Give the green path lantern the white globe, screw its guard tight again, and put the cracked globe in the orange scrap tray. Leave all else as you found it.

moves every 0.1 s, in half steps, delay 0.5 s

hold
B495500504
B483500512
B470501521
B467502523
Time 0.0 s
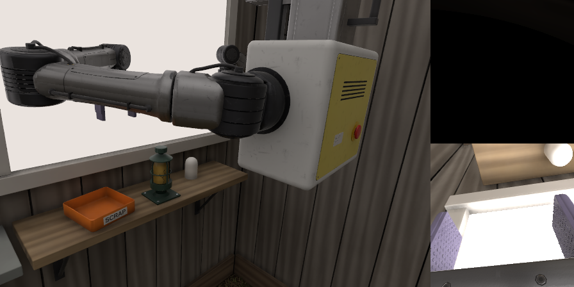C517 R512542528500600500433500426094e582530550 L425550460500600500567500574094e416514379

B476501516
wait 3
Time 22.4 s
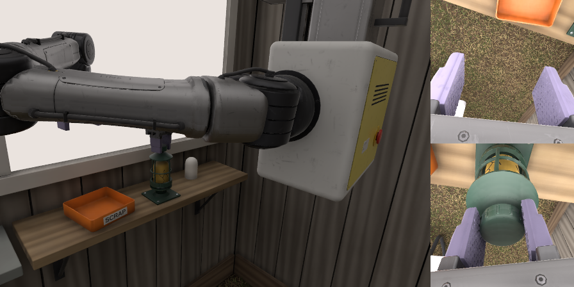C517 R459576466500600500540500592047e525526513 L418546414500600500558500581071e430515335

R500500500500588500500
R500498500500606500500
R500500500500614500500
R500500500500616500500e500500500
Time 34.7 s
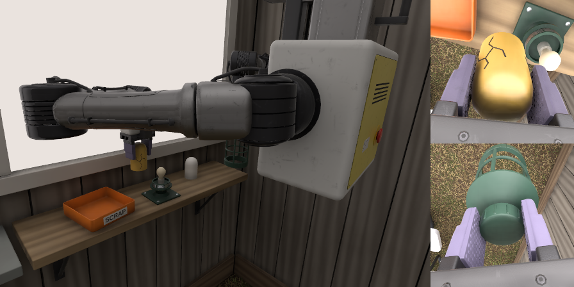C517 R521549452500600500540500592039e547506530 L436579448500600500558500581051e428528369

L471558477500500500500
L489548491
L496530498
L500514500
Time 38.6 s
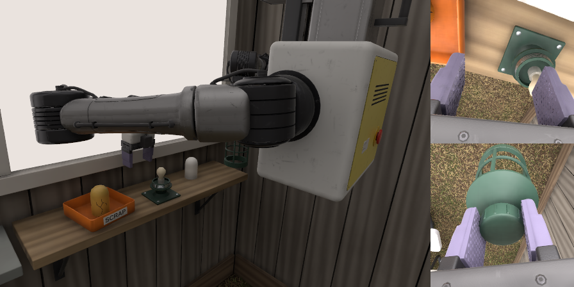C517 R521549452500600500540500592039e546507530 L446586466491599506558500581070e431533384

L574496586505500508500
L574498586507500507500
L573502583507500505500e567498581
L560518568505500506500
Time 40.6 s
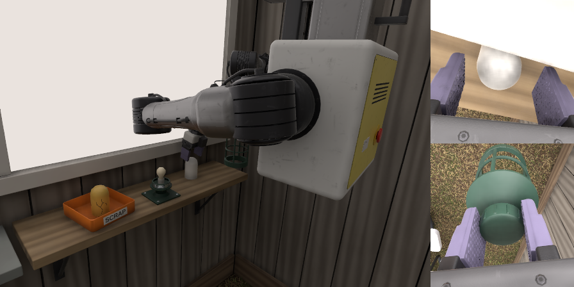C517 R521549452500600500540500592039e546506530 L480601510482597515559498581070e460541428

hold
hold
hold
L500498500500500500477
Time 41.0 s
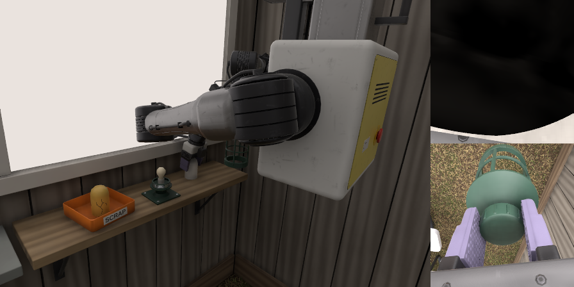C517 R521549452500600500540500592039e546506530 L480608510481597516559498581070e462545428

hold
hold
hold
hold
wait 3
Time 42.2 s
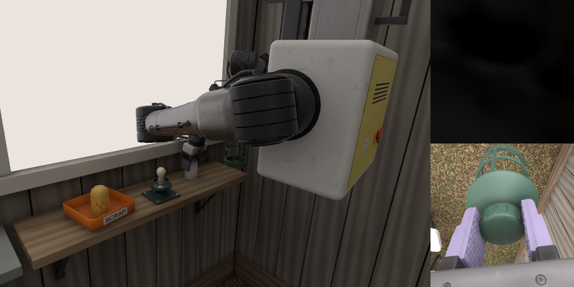C517 R521549452500600500540500592039e546506530 L480608511481597516559498581052e462546428

L498394498e482438498
L490404483e472442487
L477422458e456454465
L465452433e441472442
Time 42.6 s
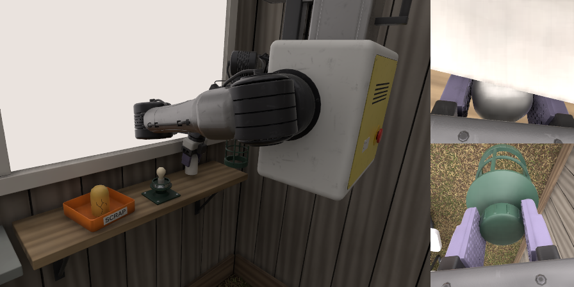C517 R521549452500600500540500592039e546506530 L480596510481597516559498581052e460541428

L454478414
L452496407
L449502405
L449502405
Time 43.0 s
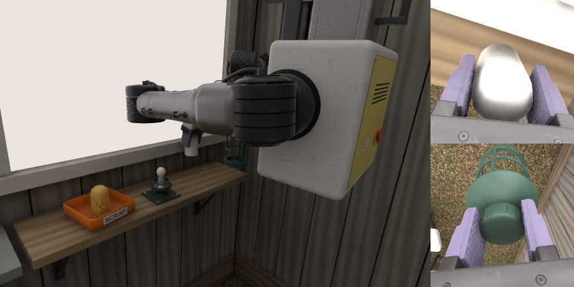C517 R521549452500600500540500592039e547507530 L478579507481597516559498581052e454530424

L449504405e449494405
L454504412
L462506426
L472510447
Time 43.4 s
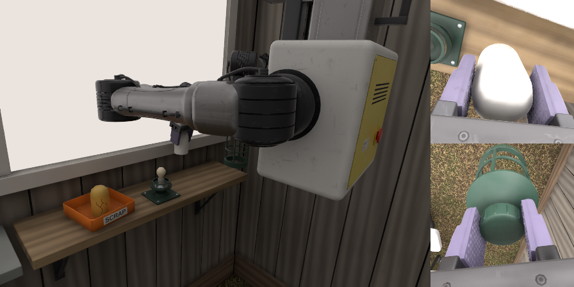C517 R521549452500600500540500592039e547507530 L469576488481597516559498581051e441528408

L485514469
L493514487
hold
hold
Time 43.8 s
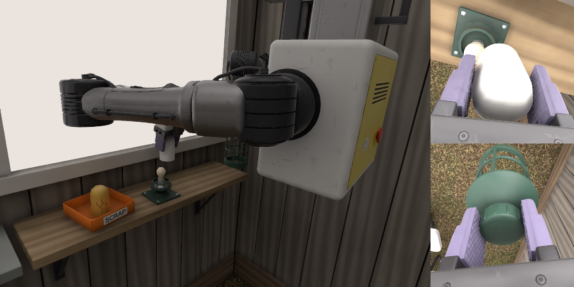C517 R521549452500600500540500592039e547506530 L460577471481597516559498581051e432528390

hold
hold
L500510502
L500524502
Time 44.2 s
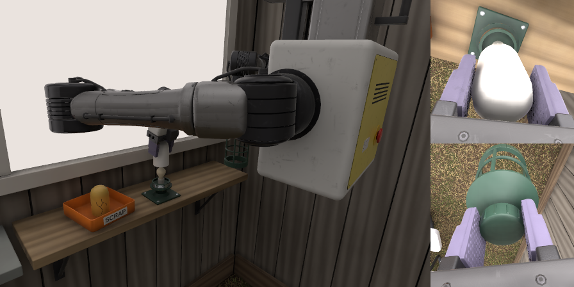C517 R521549452500600500540500592039e546506530 L457579466482597516559498581051e431529385

L500542502
L500548502
L500548500
L500540500
L500530500
L500518500
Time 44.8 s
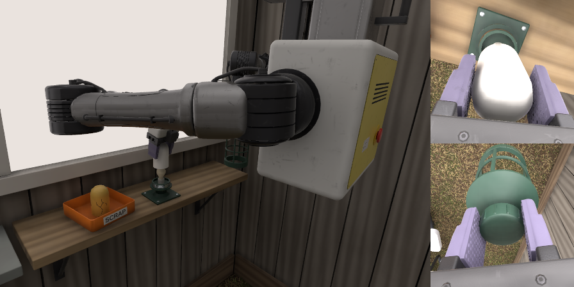C517 R521549452500600500540500592039e546506530 L457582467481597516559498581051e431532386

hold
hold
hold
hold
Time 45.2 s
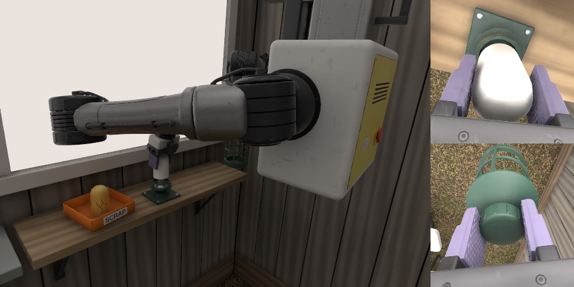C517 R521549452500600500540500592039e546506530 L457592467481597516559498581051e432537386

L500500500
L500504500
L500508500
L500510500e500498502
L500508500
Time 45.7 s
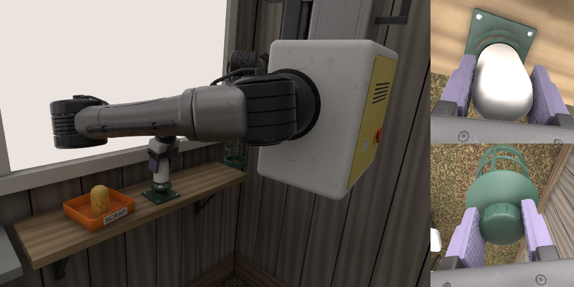C517 R521549452500600500540500592039e546506530 L457593467482597516559498581051e432537386

L498508500
L500508500
L500506500
hold
hold
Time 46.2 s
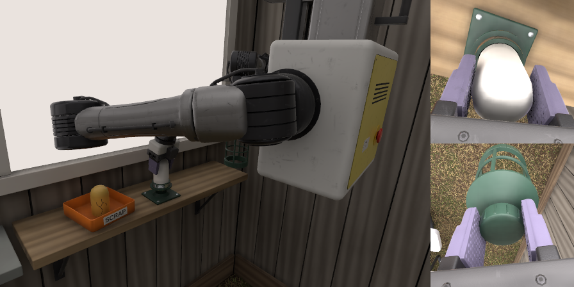C517 R521549452500600500540500592039e546506530 L457595467481597516559498581051e432537386

L500500500500500500510
hold
hold
hold
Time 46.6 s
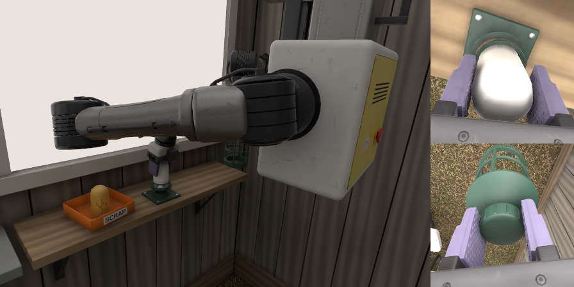C517 R521549452500600500540500592039e546506530 L457596467481597516559498581051e432538386

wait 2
L500490500
L500472500
L496442498
L493412495
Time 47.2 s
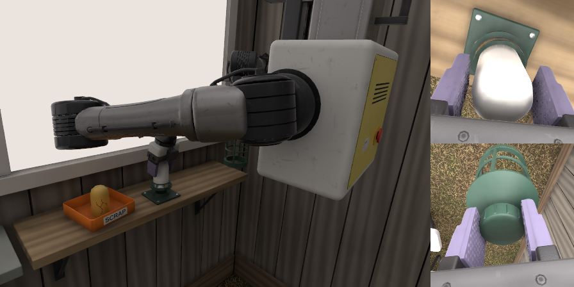C517 R521549452500600500540500592039e546506530 L457596467481597516559498581061e432538386

R490498501 L481402476498500496500
R472498505 L462416450495500494500e480444442
R443500512 L444434428493500493500
R414502520 L437442418491500491500
R394502526 L434448415491500491500
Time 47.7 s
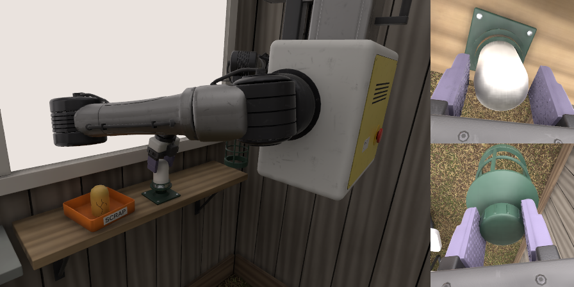C517 R521549452500600500540500592039e546506530 L457585466481597516559498581061e431533385

R386500527 L435448417493500491500
R386500527 L434450415493500491500
R386500525e463502474 L434450415491500491500
R386500527e461500470 L435450417491500493500
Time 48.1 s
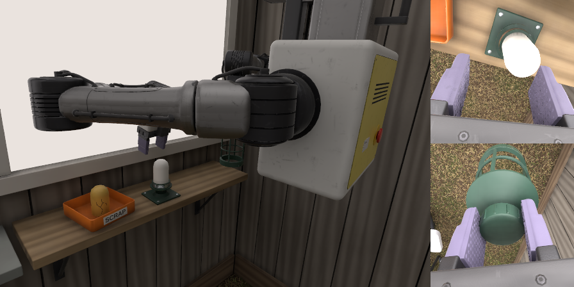C517 R513549454500600500540500592039e544508529 L449571455485598513559498581061e427523370

R384500527e456498463 L437450416491500493500
R392500524 L439452422493500493500
R408500520 L448458431493500493500e511482451
R429500516 L460468448495500494500
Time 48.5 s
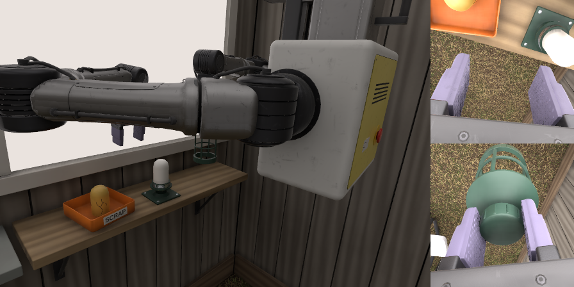C517 R490550459501600499540500592039e537510524 L435560438492599508559498581061e427519351

R453500511 L474480467496500496500
R475500507 L486490481
hold
hold
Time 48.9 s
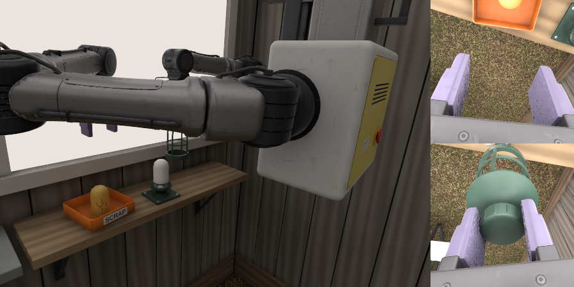C517 R465550464501600499540500592039e528510516 L422549419498600502559499581061e429515338

hold
hold
R498514500
R498534500
